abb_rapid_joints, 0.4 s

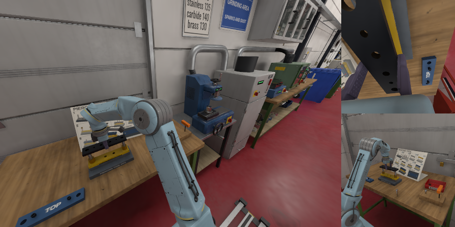R joints 2 30 31 84 -40 84 -83, 573 167 149, 0 0 -100, -100 0 0, 54. Torso joints 450. Base. Camera 17 134 585, 73 -49 -48, -56 -83 0
MoveAbsJ [2.0,30.5,31.3,83.5,-40.5,83.7,-82.7], vmax, fine, tool0;
g_MoveTo 53.6;
Set_torso [450.3];
Set_base [0.0,0.0,0.0];

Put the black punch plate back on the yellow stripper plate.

MoveAbsJ [2.2,30.3,31.3,85.3,-39.8,80.8,-81.1], vmax, fine, tool0;
g_MoveTo 43.9;
